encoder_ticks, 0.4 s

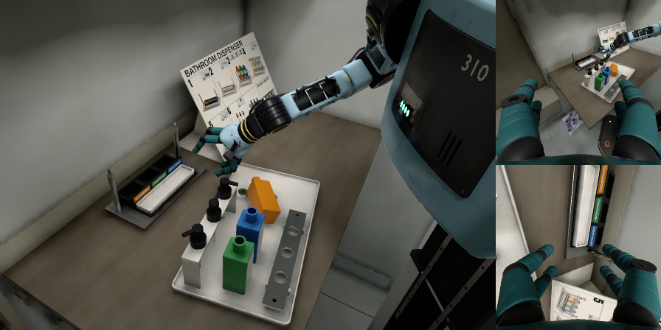R joints -37 47 -2 126 -4 -55 65, 391 -375 962, 64 -26 -73, 68 -27 69, 68, tips 19 -42 131, 19 42 131, -19 42 131, -19 -42 131. L joints -28 33 51 130 -63 91 -149, 325 283 1238, 37 -85 -37, -93 -37 -8, 112, tips 19 66 131, 19 -66 131, -19 -66 131, -19 66 131. Torso joints 880. Base. Camera 374 332 1506, -9 -77 -63, -100 7 5
1628,2580,2029,3478,2002,1426,2782,68,19,-42,131,19,42,131,-19,42,131,-19,-42,131,1735,2426,2626,3529,1332,3079,349,112,19,66,131,19,-66,131,-19,-66,131,-19,66,131,880,0,0,2048

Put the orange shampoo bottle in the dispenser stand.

1319,2562,2200,3600,2010,1514,2649,68,19,-42,131,19,42,131,-19,42,131,-19,-42,131,1734,2426,2627,3530,1332,3079,348,112,19,66,131,19,-66,131,-19,-66,131,-19,66,131,880,0,0,2048
